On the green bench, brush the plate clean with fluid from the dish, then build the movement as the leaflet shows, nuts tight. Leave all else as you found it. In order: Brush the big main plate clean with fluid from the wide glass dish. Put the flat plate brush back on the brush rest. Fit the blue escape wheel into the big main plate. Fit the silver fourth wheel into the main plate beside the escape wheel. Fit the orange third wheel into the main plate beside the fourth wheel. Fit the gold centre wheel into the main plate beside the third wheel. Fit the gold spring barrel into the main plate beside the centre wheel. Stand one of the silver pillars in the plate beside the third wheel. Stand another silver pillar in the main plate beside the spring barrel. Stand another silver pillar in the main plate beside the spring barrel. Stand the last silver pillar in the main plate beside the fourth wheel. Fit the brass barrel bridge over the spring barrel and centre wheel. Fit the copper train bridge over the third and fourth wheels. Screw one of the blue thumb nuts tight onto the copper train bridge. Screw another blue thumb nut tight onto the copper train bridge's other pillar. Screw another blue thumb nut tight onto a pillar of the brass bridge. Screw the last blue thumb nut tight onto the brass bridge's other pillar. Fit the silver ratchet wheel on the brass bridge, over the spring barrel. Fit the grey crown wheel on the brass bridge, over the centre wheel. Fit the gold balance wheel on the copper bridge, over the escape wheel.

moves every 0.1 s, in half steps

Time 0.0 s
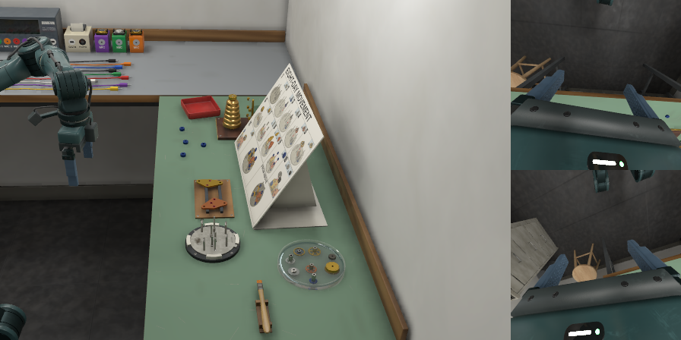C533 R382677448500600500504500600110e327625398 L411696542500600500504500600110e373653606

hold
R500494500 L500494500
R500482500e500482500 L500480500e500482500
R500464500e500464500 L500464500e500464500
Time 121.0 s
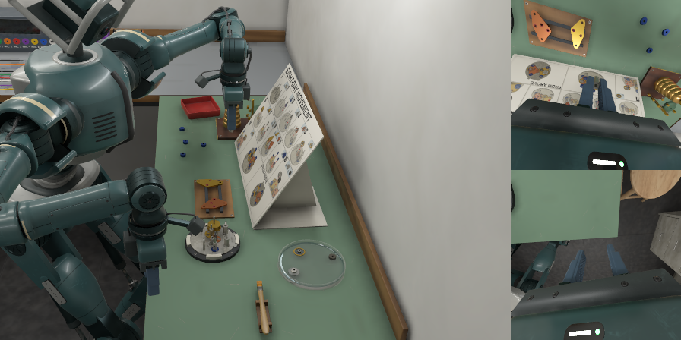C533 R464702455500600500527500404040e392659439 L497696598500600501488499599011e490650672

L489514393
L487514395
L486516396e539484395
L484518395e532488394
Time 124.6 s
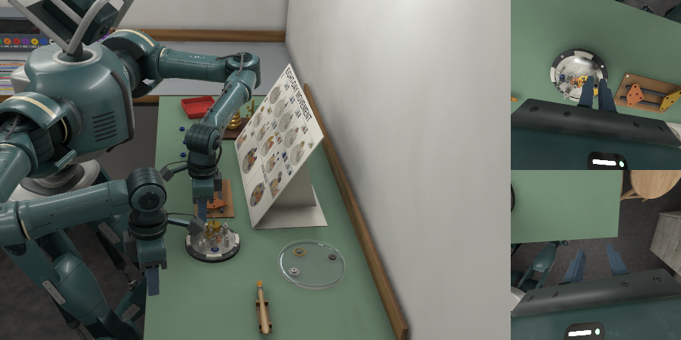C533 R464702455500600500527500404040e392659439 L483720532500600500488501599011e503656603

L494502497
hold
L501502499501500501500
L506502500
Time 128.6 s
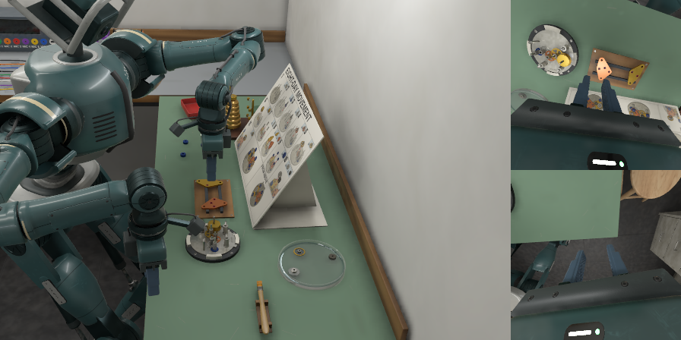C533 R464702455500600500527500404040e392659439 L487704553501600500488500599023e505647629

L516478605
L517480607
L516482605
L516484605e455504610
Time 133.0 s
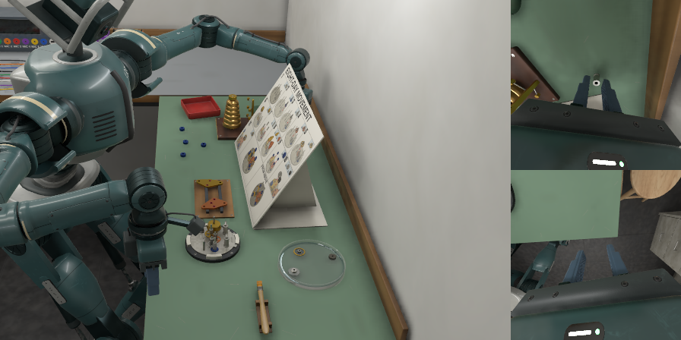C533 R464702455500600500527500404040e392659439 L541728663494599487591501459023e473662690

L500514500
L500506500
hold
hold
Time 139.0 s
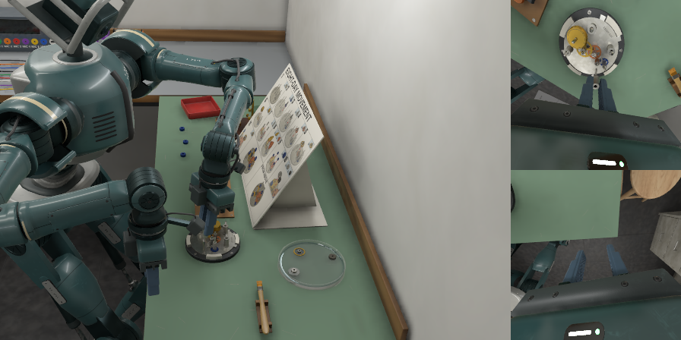C533 R464702455500600500527500404040e392659439 L486717515489599492560500420011e500656594

hold
hold
hold
hold
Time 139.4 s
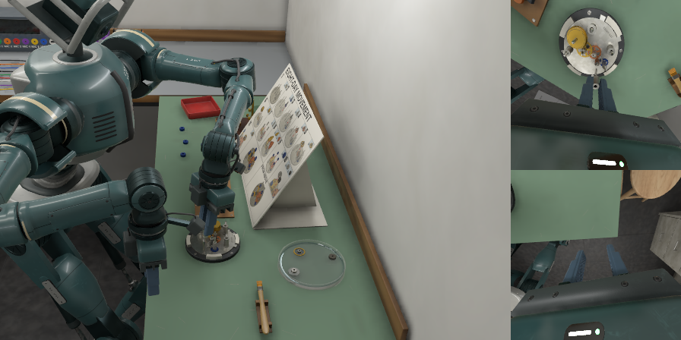C533 R464702455500600500527500404040e392659439 L486717515489599492560500420011e500656594

hold
L500502500
L497504500499500499500
L496506498
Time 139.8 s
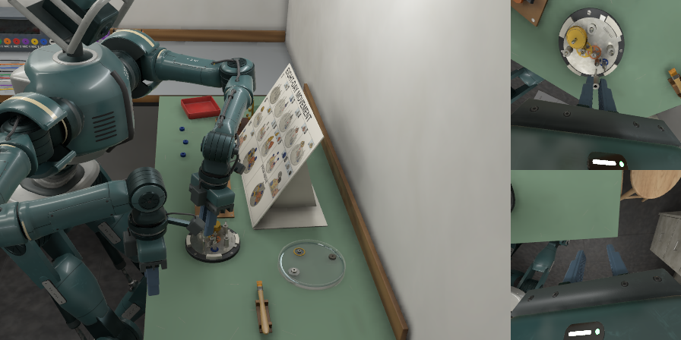C533 R464702455500600500527500404040e392659439 L486717515489599492560500420011e500656594

L496508498
L497508497
L500508500
L500506500
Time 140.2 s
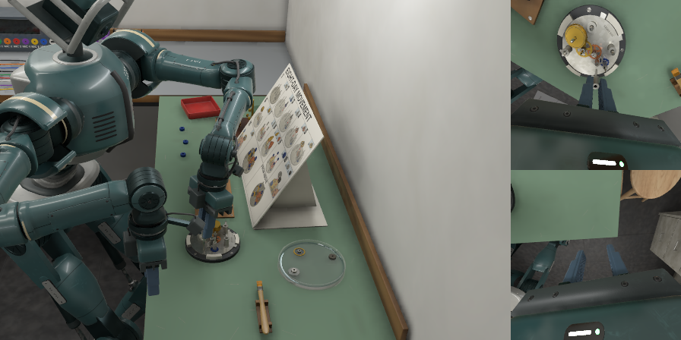C533 R464702455500600500527500404040e392659439 L485719515490599492560500420011e500657594

L500506500
L501506499
L502506496
L500504497
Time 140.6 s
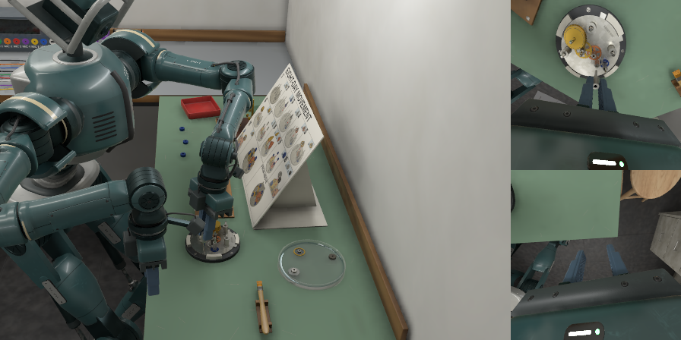C533 R464702456500600500527500404040e392659439 L485720515489599492560500420011e500658593

L501504501
L501506507
L500506506
L496504498
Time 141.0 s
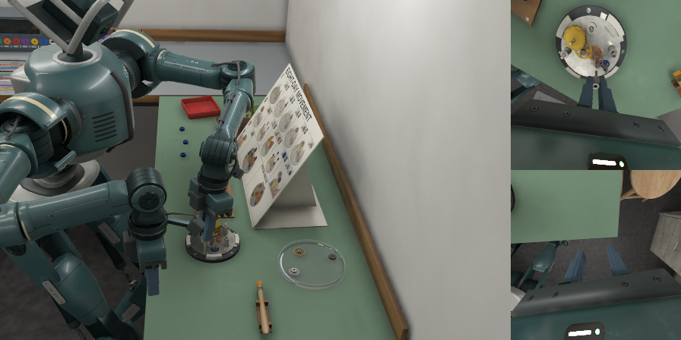C533 R464702455500600500527500404040e392659439 L485721515490599491560499420011e500658594

L497502497
L503500497
L506500500
L503500503
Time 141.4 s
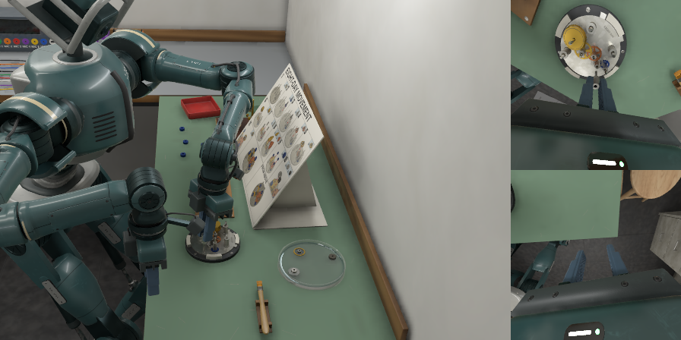C533 R464702455500600500527500404040e392659439 L485721515489599492560500420011e500658594

L497502506
L496502504
L500502500
L501504499
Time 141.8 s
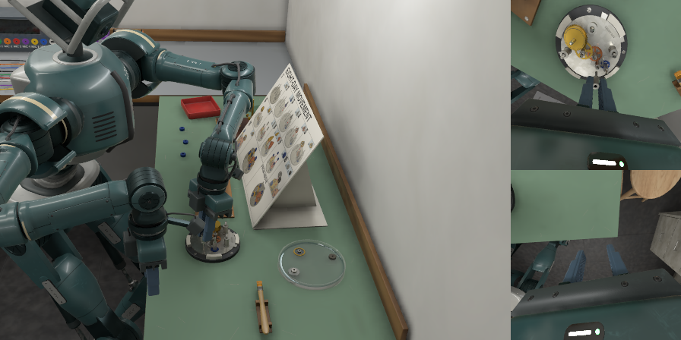C533 R464702455500600500527500404040e392659439 L485721515490599491560499420011e500658594

L501508499e499498499
L500510500e499498496
L500508500
L500508500
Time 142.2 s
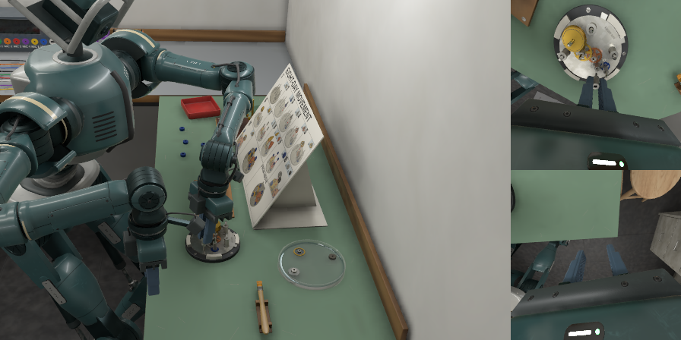C533 R464702455500600500527500404040e392659439 L485723515490599492560500420011e500658594

L500510500
L500510500
L500510500
L500510500
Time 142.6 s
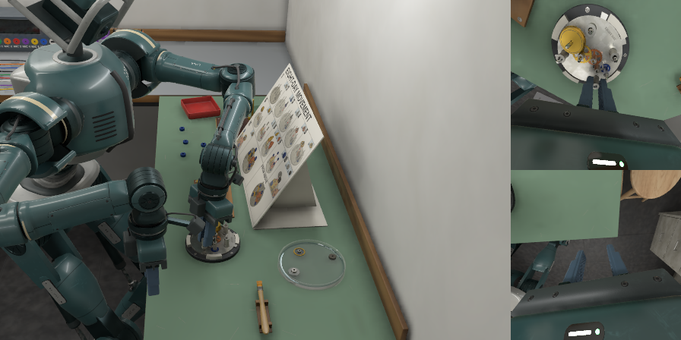C533 R464702455500600500527500404040e392659439 L485725515490599492560500420011e500660594

L500510500
L500510500
L500508500
L500506500
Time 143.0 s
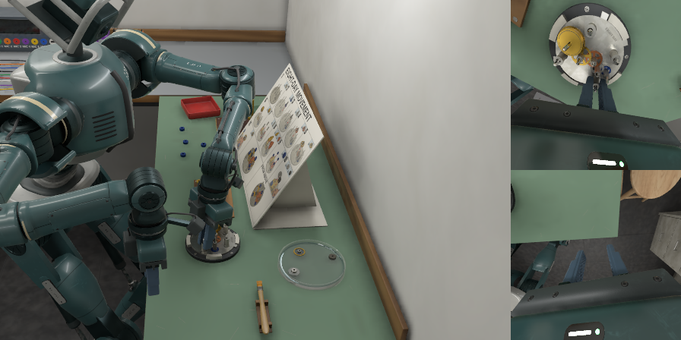C533 R464702455500600500527500404040e392659439 L485727515490599492560500420011e500661593

hold
hold
L500500500
hold
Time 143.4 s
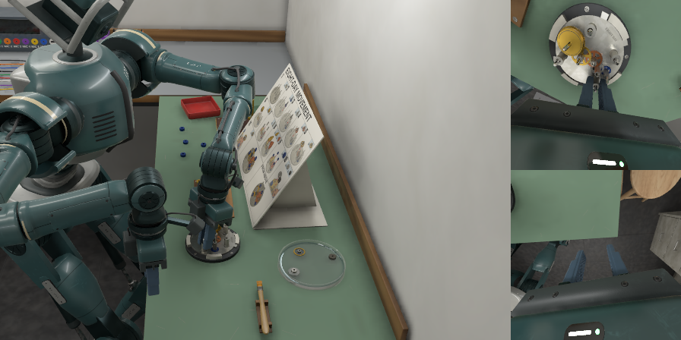C533 R464702455500600500527500404040e392659439 L485727515490599492560500420011e500661593

hold
hold
L500500500500500500510
L500500500500500500507
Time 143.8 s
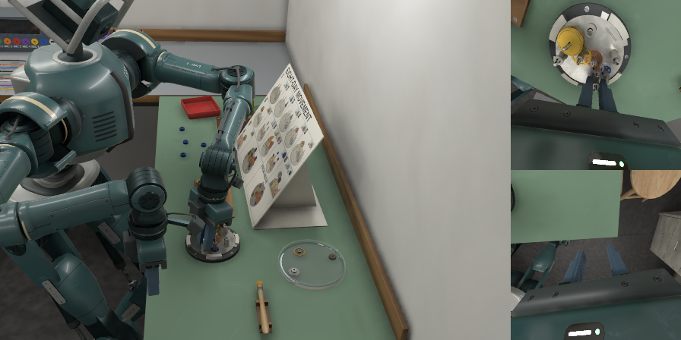C533 R464702455500600500527500404040e392659439 L485727515490599492560500420016e500661593

hold
hold
L500498500
L500490500
